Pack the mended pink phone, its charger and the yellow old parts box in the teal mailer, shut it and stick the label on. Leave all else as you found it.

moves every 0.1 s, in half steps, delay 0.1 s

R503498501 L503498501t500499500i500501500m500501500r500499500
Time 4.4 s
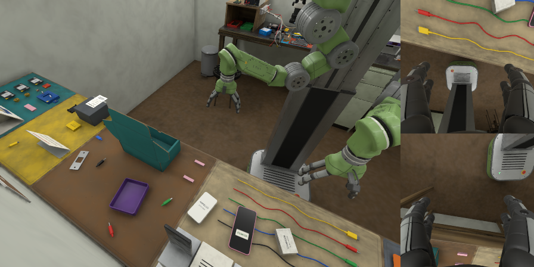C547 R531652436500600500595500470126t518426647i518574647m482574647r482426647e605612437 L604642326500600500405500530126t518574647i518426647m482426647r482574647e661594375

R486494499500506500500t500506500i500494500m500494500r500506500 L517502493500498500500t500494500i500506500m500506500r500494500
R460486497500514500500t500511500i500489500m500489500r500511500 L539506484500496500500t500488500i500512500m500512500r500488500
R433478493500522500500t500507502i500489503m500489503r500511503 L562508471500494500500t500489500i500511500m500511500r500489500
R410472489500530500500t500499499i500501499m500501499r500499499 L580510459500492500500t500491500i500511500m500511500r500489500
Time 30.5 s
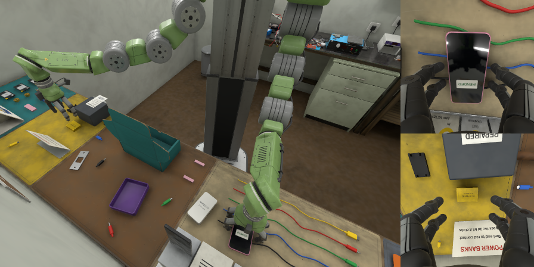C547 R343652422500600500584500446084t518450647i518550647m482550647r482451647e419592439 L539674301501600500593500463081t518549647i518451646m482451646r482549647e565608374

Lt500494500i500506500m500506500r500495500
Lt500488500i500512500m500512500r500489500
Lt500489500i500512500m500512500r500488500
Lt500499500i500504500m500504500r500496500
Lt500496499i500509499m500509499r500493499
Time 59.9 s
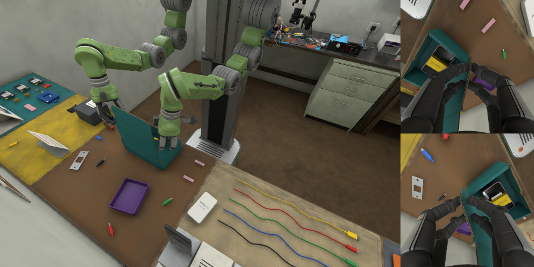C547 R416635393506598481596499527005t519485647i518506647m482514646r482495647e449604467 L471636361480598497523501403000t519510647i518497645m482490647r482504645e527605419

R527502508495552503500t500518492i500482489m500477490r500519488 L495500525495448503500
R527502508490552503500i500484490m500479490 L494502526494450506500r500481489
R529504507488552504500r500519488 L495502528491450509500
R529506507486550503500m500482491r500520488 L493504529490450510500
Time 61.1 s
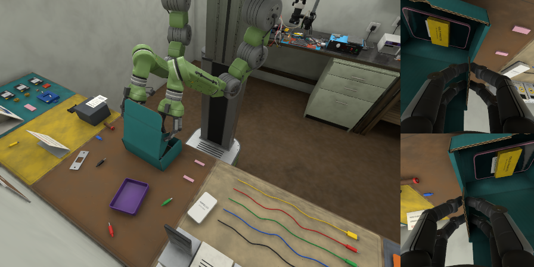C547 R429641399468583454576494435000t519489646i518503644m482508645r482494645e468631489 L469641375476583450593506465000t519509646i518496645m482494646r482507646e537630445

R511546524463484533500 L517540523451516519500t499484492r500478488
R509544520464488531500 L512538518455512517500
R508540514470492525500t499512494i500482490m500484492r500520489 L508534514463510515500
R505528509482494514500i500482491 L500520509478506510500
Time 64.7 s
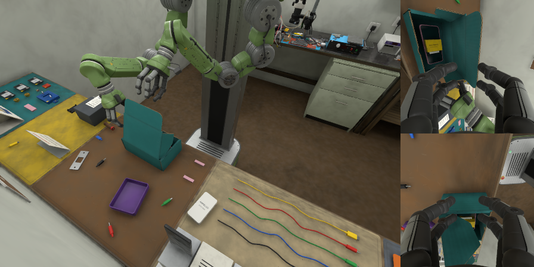C547 R420652407530594482554500584040t519472647i518528646m482528646r482472647e447615477 L452611401460565436464424445035t519526646i518474647m482474646r482526647e534621455

R500500500
hold
L504500498
L504500498
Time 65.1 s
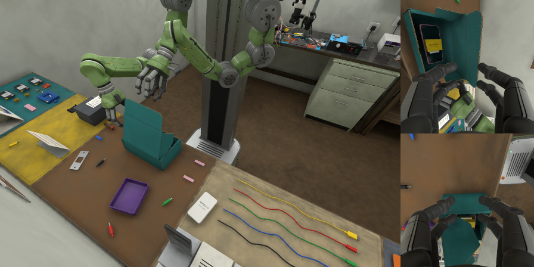C547 R419652408529594481554500584040t519472647i518528646m482528646r482472647e447616477 L452611401459565436464424445035t519526646i518474647m482474646r482526647e534621455

hold
hold
hold
R511510492 L489492479502498499500t500498500i500503500m500503500r500497500
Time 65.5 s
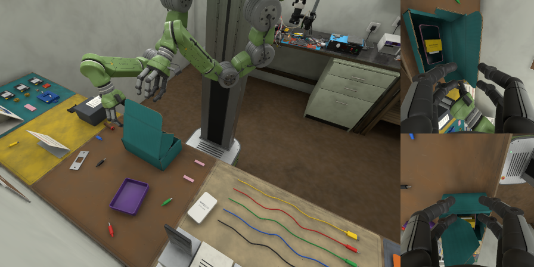C547 R419652408529594481554500584040t519472647i518528646m482528646r482472647e447616477 L452611401459565436465424445035t519526646i518474647m482474646r482526647e534621455

R521520484501498502500 L477488460505498497500t500496500i500505500m500505500r500495500
R519522485 L474496455507500496500t500496500i500505500r500495500
R513518491 L477510462505500497500t500496500i500505500m500505500r500495500
R509516495 L484522475t500496500i500505500m500505500r500495500
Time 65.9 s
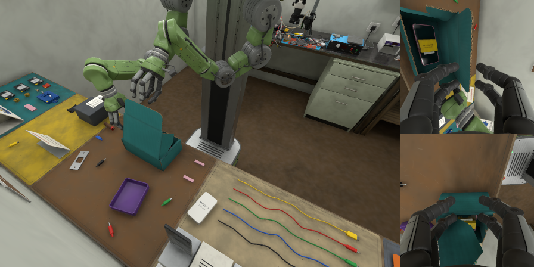C547 R422655405529594482553500585040t519472647i518528646m482528646r482472647e449617476 L448610394461568438463427442028t519522646i518478647m482478646r482522647e528618451

R507514501 L492526486t500496500i500505500m500505500r500495500
R506516503 L500520496t500496500i500505500m500505500r500495500
R505514502 Lt500496500i500505500m500505500r500495500
R504514500r500500501 Lt500496500i500505500m500505500r500495500
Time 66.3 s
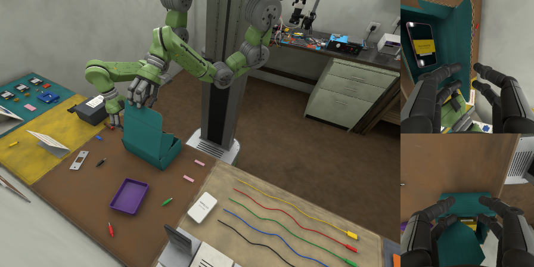C547 R423657405529594481553501585040t519472647i518528646m482528646r482472646e449618476 L445615391462569439463428442017t519517646i518484647m482484647r482517647e527619450

Rm500501502 Lt500496500i500505500m500505500r500495500
Rm500500502 Lt500496500i500505500m500505500r500495500
Lt500496500i500505500m500505500r500495500
L508504507497500504500t500496500i500505500m500505500r500494500
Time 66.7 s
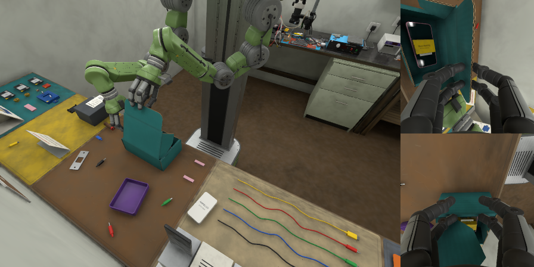C547 R423657404529594481553501585040t519472647i518528646m482528646r482473646e449618476 L445615391462569438463428442006t519512646i518489647m482489647r482511647e527619450

L514510518490500507500t500496500i500505500m500505500r500499499
Rr500499502 L521520527483500511500t500498499i500504498m500504498r500495497
L524526532476500515500t500494497i500509495m500509495r500488494
L523534531467498520500t500490495i500513493m500513493r500483492
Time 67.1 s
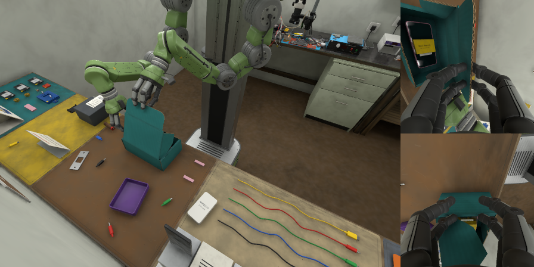C547 R423656404530594481553500585040t519472647i518528646m482528646r482473646e448618476 L447617394459563434467422447001t519510647i518493647m482493647r482510647e533623453

Rm500499502r500498501 L521542527462498523500r500482492
L516552521463500524500m500510495
L512558514463500524500r500484493
L506562503462500523500r500484493
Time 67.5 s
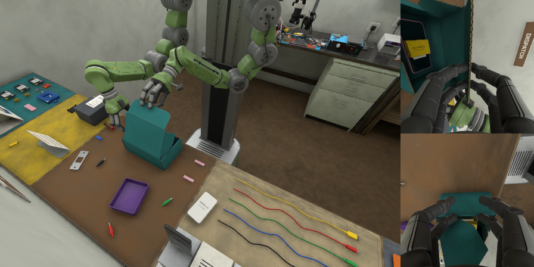C547 R423656405530594481553500585040t519472647i518528646m482527647r482472647e448618476 L451623399451537421481407468000t519509646i518495646m482495645r482509647e550633460

Rm500502501 L502564495460500523500
L495562487460502526500
L492558481460502523500
L490546481467502520500i500513494m500513494
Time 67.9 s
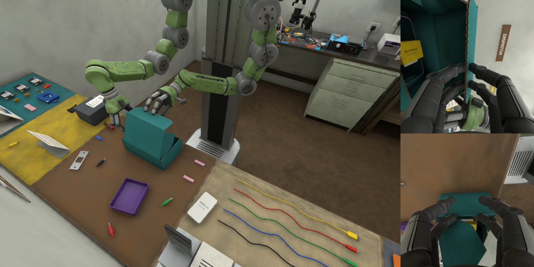C547 R423656405529594481553501585040t519472647i518528646m482527647r482471647e448618476 L451633399448504415498400496000t519508645i518494646m482493646r482508646e560638462

Rm500502501 L491534482476500515500
Rr500499500 L493522488486500508500
Rm500503502 Li500515492m500516492
hold
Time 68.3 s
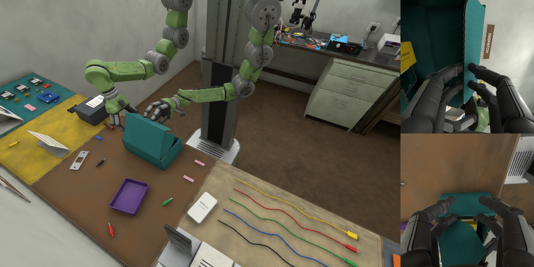C547 R423656405529594481553501585040t519472647i518528646m482527646r482472647e449618476 L450639397448481417510402516000t519508645i518493647m482492647r482508646e557640462

Rm500503502
L499506498505500497500t500495498i500512494m500512494r500489496
L504496503511500492500t500498499i500504498m500504498r500496498
Rm500504502 L506486508522500486500t500501500i500499500m500499500r500501500
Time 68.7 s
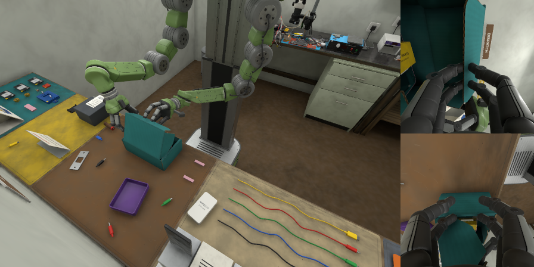C547 R423656405529594481553500585040t519472647i518528646m482527646r482472647e448618476 L449639397448481417510402516000t519508645i518493647m482492647r482508646e557640462

Rr500500501 L510476510531498481500t500501500i500498500
R505514502501500502500r500499500 L512470514535498477500t500502500i500498500m500498500r500502500
Rr500499500 L512472518537500476500t500502500i500498500m500497500r500503500
L512478518540502477500t500506500i500493500m500493500r500506500
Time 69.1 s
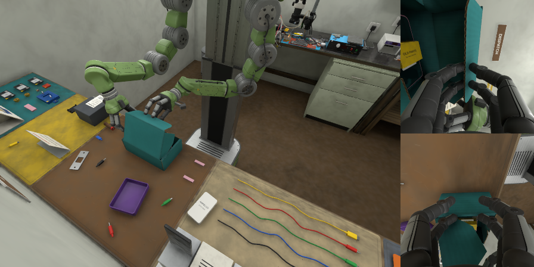C547 R423656404530594481553500585040t519472647i518528646m482528646r482472647e448618476 L451635399448504415498400496003t519510646i518491647m482491647r482510646e560638462

Rm500504502 L512484518540500477500t500513500i500487499m500488499r500512500
L511486517537500476500t500520500i500484499m500484499r500515500
L509486513537500476500t500519501i500482500m500482500r500518500
L507484510537500476500t500515501i500483500m500483500r500518500
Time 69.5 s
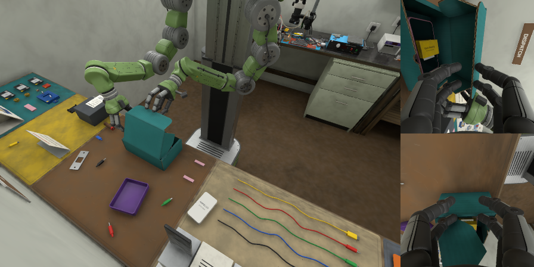C547 R423657404530594481553500585040t519472647i518528646m482528646r482472646e448618476 L454632403451536421481407469029t519524646i518479646m482479646r482522647e556635462

L504482503537500476500t500507500i500488500r500511500
L501480497537500476500r500505500
L499472494539500475500m500497500
Rr500499501 L496464493539500475500
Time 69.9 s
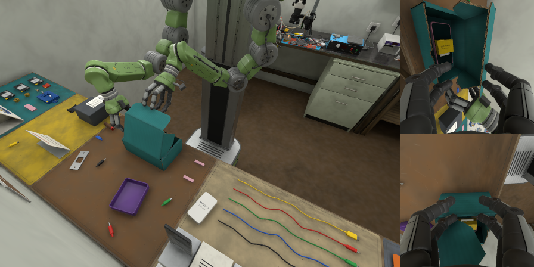C547 R423657404530594481553500585040t519472647i518528646m482528646r482472646e448618476 L454629405459564434466423446059t519538646i518463647m482463647r482538647e544629459

L495456491537500476500
Rm500505503 L496456488538500477500
Rr500499501 L491462480538500477500
L484470470538500477500
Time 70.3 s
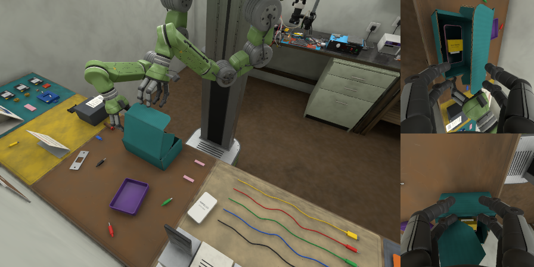C547 R423656404530594481553500585040t519472647i518528646m482528646r482472647e448618476 L453621403472585455455447428060t519538646i518462647m482462647r482538647e528616451

R505516502m500505502 L475480457534500479500
L469486446529500482500
L470492448522500486500
L475496457515500490500
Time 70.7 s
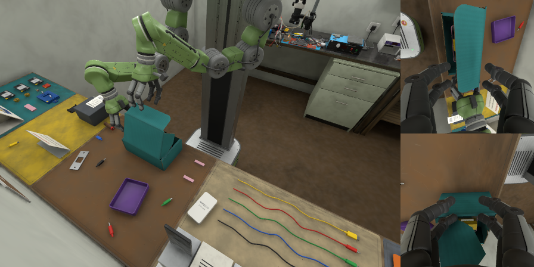C547 R423656404530594481553500585040t519472647i518528646m482528647r482473647e448618476 L449616396486596478449474418060t519538646i518462647m482462647r482538647e515597439

L487500475509500495500
hold
Rr500497500
hold
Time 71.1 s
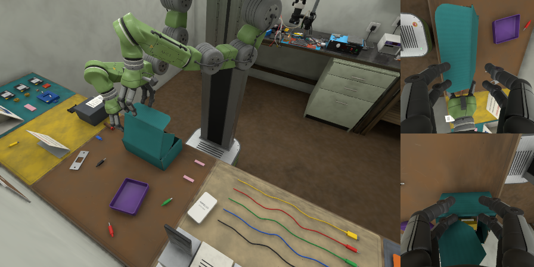C547 R423656404530594481553500585040t519472647i518528646m482529647r482473647e448618476 L445616390491599486448483416060t519538646i518462647m482462647r482538647e510590433

hold
hold
L502502499
hold
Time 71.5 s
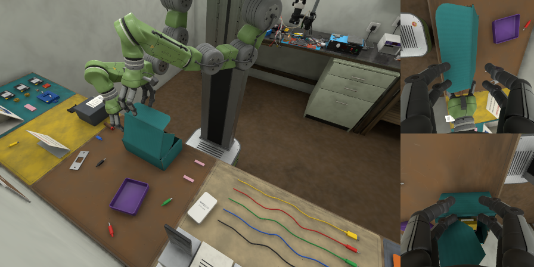C547 R423657404530594481553500585040t519472647i518528646m482528646r482472646e448618476 L445616390491598485448482416060t519538646i518462647m482462647r482538647e510591433

hold
Rr500497501
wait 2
L502508490502498499500
L500518484504496498500
Re506510503 L504528491511496494500e496490488
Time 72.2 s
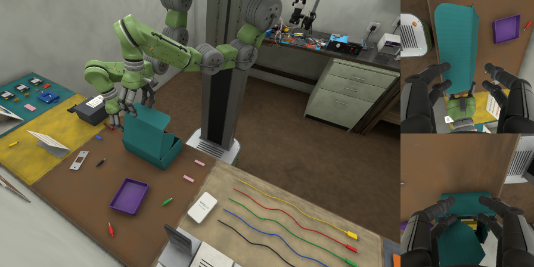C547 R423656404530594481553500585040t519472647i518528646m482528646r482472646e448618476 L445617389491599486449483416060t519538646i518462647m482462647r482538647e510591433

Re506512503 L508534502516498491500e499480489
Re506512503 L510534510518500491500e501482493
Re506512503 L511534517516500491500e500488496
Rm500505503 L510538515511500494500e504504500
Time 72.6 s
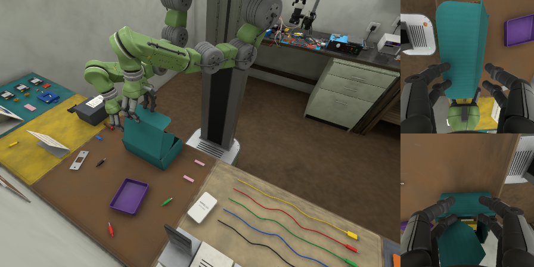C547 R423656404530594481553500585040t519472647i518528646m482528646r482472646e448619476 L446624390498600497449496414060t519538646i518462646m482462647r482538647e509588430

L511540512e507522505
L509540509e509528509
L508540507i500499500
Re505496504 L505544504
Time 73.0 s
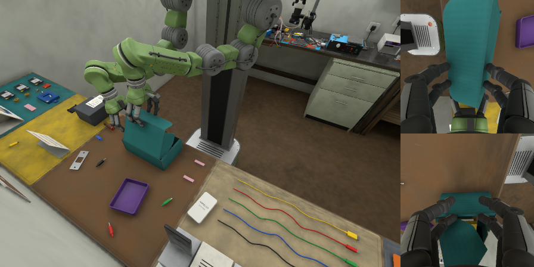C547 R423656404530594481553500585040t519472647i518528646m482528647r482472647e448619475 L448632393499600499449499414062t519540646i518462646m482462647r482540647e511591431

L503548501498500501500t500497500i500506499m500506499r500495499
Rm500506502 L501548497496500502500t500493500i500513499m500513499r500489499
L500548496495500503500i500515498m500515498
L502550499489500506500t500492499i500516498m500516498
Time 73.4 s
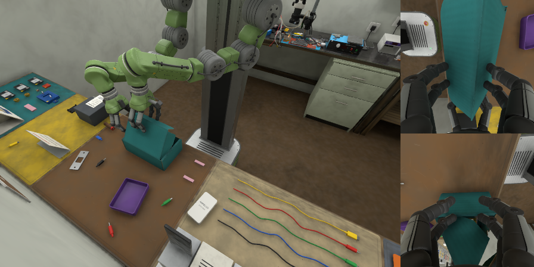C547 R423656405530594481553500585040t519472647i518528646m482527647r482471647e448619476 L448640393498600497449496414059t519538646i518462646m482462647r482537646e512597433

Rr500499500 L504544500484500509500t500497499i500506499m500506499r500496500
L507544505481500510500t500499500
L508542507481500510500t500501501i500502500m500502500r500498501
Rr500499501 L510538510488500507500t500502501i500501500m500501500r500500501
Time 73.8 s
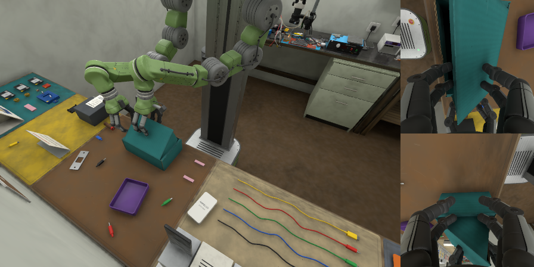C547 R423656404530594481553500585040t519472647i518528646m482527646r482471647e448619475 L448648393491598484450482415050t519534645i518467646m482467646r482534645e517607438

Rm500507503 L510534510t500503501i500499500m500499500r500501501
Rr500500501 L507524505i500499500m500499500r500501501
L504516500504500498500t500503500r500501501
Rm500508502 Li500501500m500501500r500501501
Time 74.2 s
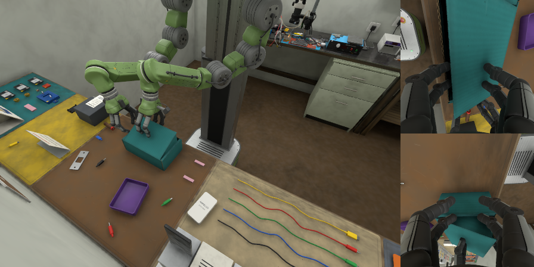C547 R423656405530594481553500585040t519472647i518528646m482527647r482471647e448619475 L449652395488597480451477416057t519536646i518463646m482463647r482537646e522613442

Li500501500m500501500
hold
Lr500500501
Lt500499500i500505499m500505499r500498500
Rt500503500i500499500m500503502r500502500 Lt500498500i500506499m500506499r500496500
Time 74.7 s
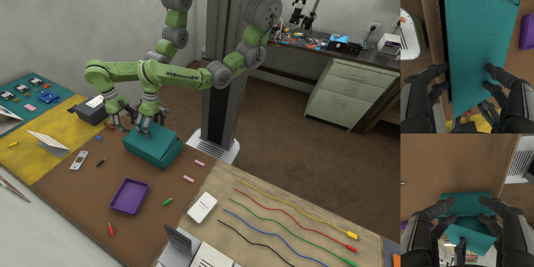C547 R423656404530594481553500585040t519472647i518528646m482528647r482472647e448619476 L449652395488597481451477416061t519538646i518461647m482461647r482538646e522614442

Rt500506500i500493500m500494501r500506500 L502506499504500495500t500499500i500505499m500505499r500497500
Ri500490500m500490500 L503508505508500494500t500501501i500501500m500502500r500499501
Rt500506500i500495500m500495500 L505510509513500491500t500502500i500499500m500499500r500501500
Rt500506500i500495500m500494500r500506500 L507514510518500488500t500501500i500498500m500498500r500500501
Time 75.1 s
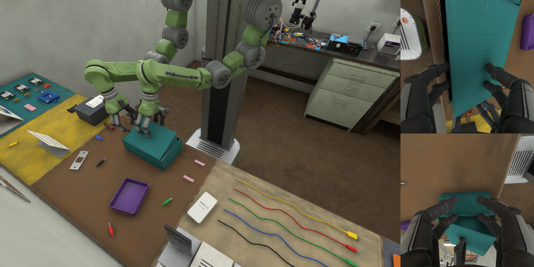C547 R423656405530594481553500585030t519477647i518523647m482527647r482474647e448619476 L449652396489598482450479416061t519539646i518462646m482462646r482540646e521613441

Rr500506500 L506514508522500486500
Rr500506500 L506516506523500488500m500499500
Rm500494500r500507499 L504516503519502490500r500495500
L504516503515502490500r500494500
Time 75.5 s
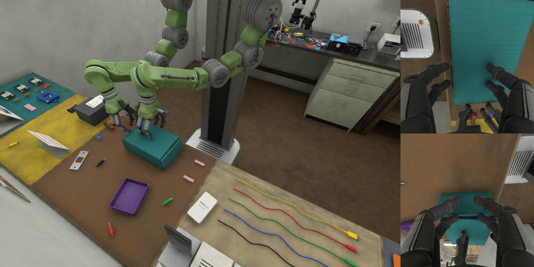C547 R423656404530594481553500585020t519483647i518518647m482527647r482475647e448619476 L450655398497600495450495414064t519540646i518460646m482460646r482544647e518609438

Lr500493500
Lr500492500
R504512498507506510500t500502499i500496499m500496499r500504499 L505494502505500497500r500491500
R504510495515514519500t500506497i500491497m500491498r500509497 L508468498r500490501
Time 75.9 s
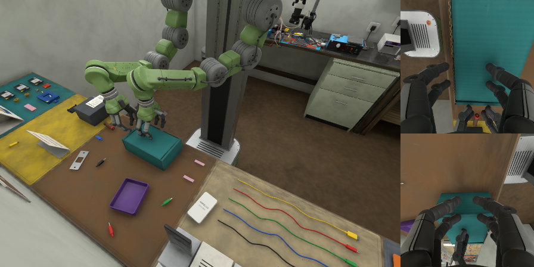C547 R423657405530594481553500585019t519483647i518518647m482526646r482480646e448619476 L451655398500600501449500414064t519540646i518460646m482460646r482545646e516607436

R500504491521524534500t500510496i500486495m500484496r500513495 L521450471505500509500r500495500
R495494487524530549500i500488495m500485497r500511496 L541450442508500523500r500501500
R488480486519532560500t500494503i500508503m500500504r500494503 L558456426513500532500r500504500
R481466485508530566500t500491503m500503504 L562460421513500534500
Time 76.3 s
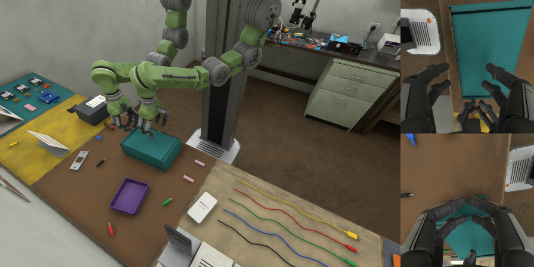C547 R421656403508599491565502576000t519492643i518506642m482513642r482492642e453618472 L454648392493600505449501414064t519540646i518460646m482460646r482536646e520605433

R471456488498526569500m500504503 L552468436508500528500
R462450493489522569500 L537476455506500520500
R455450497480516568500 L519486476504502512500
R451450497472512567500
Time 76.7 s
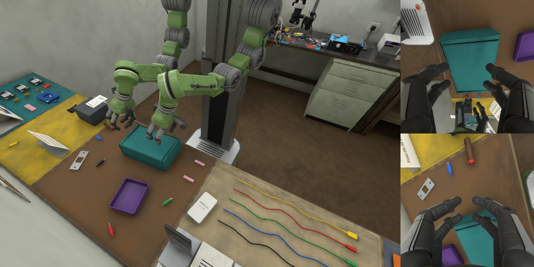C547 R414648400459591495570535563018t519483646i518517647m482517646r482483647e462620472 L465641378473596512449497414064t519540646i518460646m482460646r482540646e529606426

R448450501467506565500
R446448504462502564500
R441448509457498559500
R439448512454494559500
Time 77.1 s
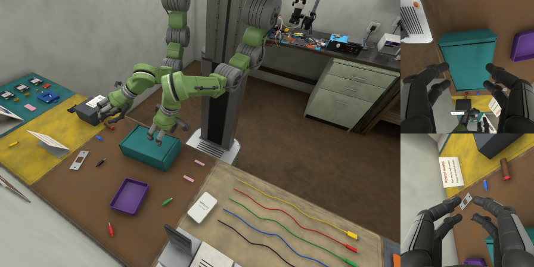C547 R402636399423560480547575546019t519483646i518517647m482517646r482482647e467628481 L465640377471595513449496414064t519540646i518460646m482460646r482540646e530606425

R438454520455490556500
R439458526458486552500 L501500502
R443464533463482545500
R447472540467478540500
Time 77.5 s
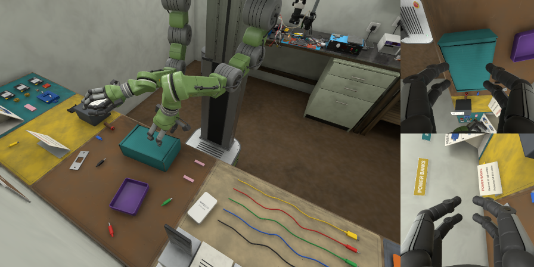C547 R388625402409518462511598519019t519483646i518517647m482517646r482482647e470636496 L465640377471595513449496414064t519540646i518460646m482460646r482540646e530606425

R450480547472476533500
R456488553480476527500
R462496564485476519500
R468506572490474512500
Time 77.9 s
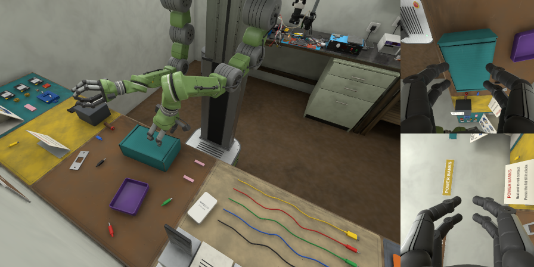C547 R378619410416488447486599499019t519483646i518517647m482517646r482482647e472639507 L465640377471595513449496414064t519540646i518460646m482460646r482540646e530606425

R475516577495474507500
R484520581499476503500
R493526585505478497500
R501532586511478494500
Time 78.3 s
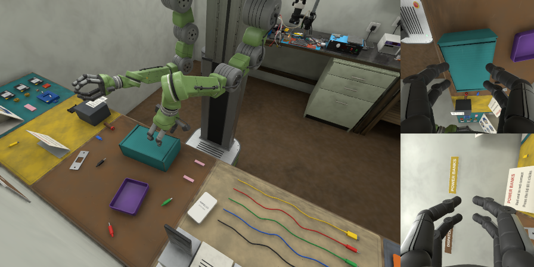C547 R372623425428481433482598492019t519483646i518517647m482517646r482482647e479639514 L465640377471595513449496414064t519540646i518460646m482460646r482540646e530606425

R505540586513480491500
R510548586517480489500
R516556589521482484500
R522560592523486479500
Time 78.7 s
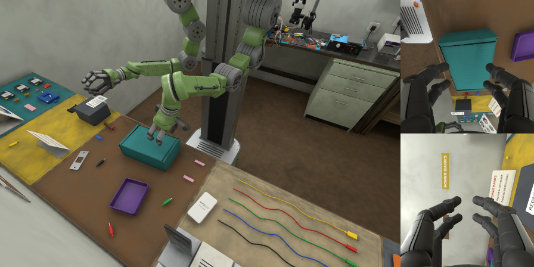C547 R373631443438492422489599499019t519483646i518517647m482517646r482482647e486635515 L465640377471595513449496414064t519540646i518460646m482460646r482540646e530606425

R525562593522488477500
R529564591522488477500
R527560581520490478500
R523552565516494480500
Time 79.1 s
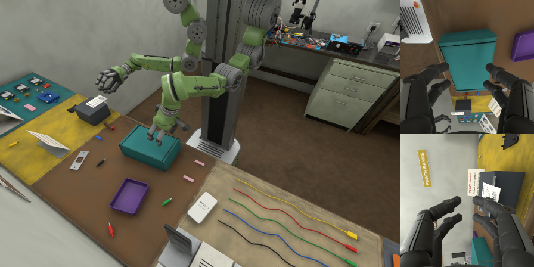C547 R378645463447514417504599514019t519483646i518517647m482517646r482482647e488633511 L465640377471595513449496414064t519540646i518460646m482460646r482540646e530606425

R514530538510498488500
R506512515504498495500
hold
hold
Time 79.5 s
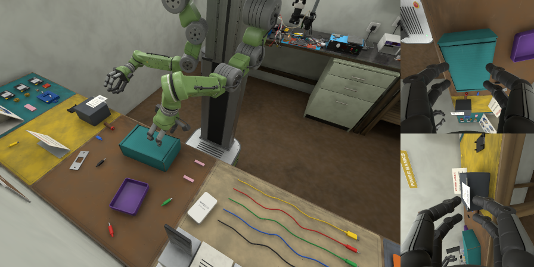C547 R381653472451526417513597522019t519483646i518517647m482517646r482482647e488633509 L465640377471595513449496414064t519540646i518460646m482460646r482540646e530606425

hold
hold
R502496499
L502496504
hold
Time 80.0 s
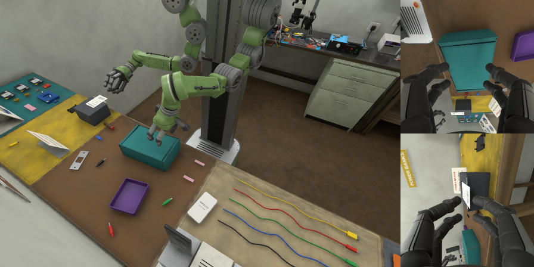C547 R381653472451526417513597522019t519483646i518517647m482517646r482482647e487633509 L465640377471595513449496414064t519540646i518460646m482460646r482540646e530606425

hold
hold
R495512487
R486524474
R484524470
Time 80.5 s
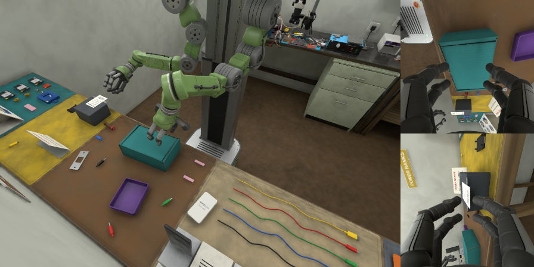C547 R381654471451526417513597522019t519483646i518517647m482517646r482482647e487633509 L465640378471595513449496414064t519540646i518460646m482460646r482540646e530606425

R485516472
R486508474
R486500474
R487498475
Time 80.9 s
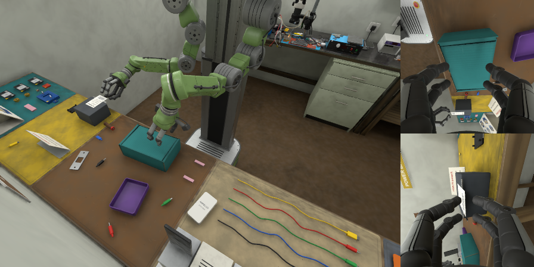C547 R377658464451526417513597522019t519483646i518517647m482517646r482482647e484634511 L465640378471595513449496414064t519540646i518460646m482460646r482540646e530606425

R489498479
R493498488
R500498496
hold
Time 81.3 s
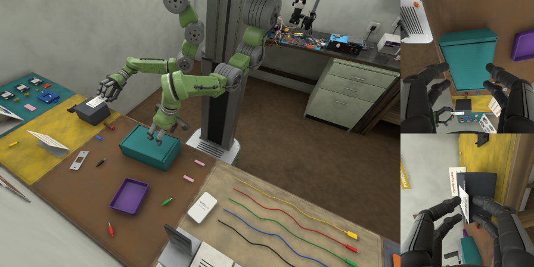C547 R374658460451526417513597522019t519483646i518517647m482517646r482482647e482634512 L465640378471595513449496414064t519540646i518460646m482460646r482540646e530606425

hold
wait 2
R502500504
hold
hold
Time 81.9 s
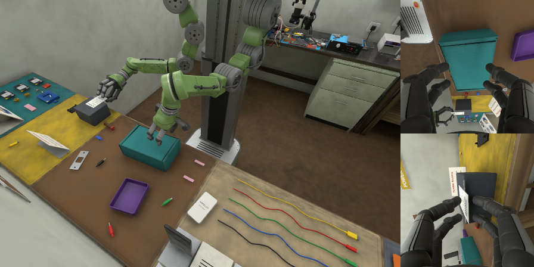C547 R374658460451526417513597522019t519483646i518517647m482517646r482482647e482634512 L465640378471595513449496414064t519540646i518460646m482460646r482540646e530606425

hold
Rt500504500i500495500m500495500r500505500 Lt500495500i500506500m500506500r500494500
Lt500489500i500511500m500511500r500489500
Rt500504500i500494500m500495500r500505500 Lt500488500i500512500m500512500r500488500
Rt500504500i500494500m500495500r500505500 Lt500488500i500512500m500512500r500488500
Rt500504500i500494500m500495500r500505500 Lt500488500i500512500m500512500r500488500
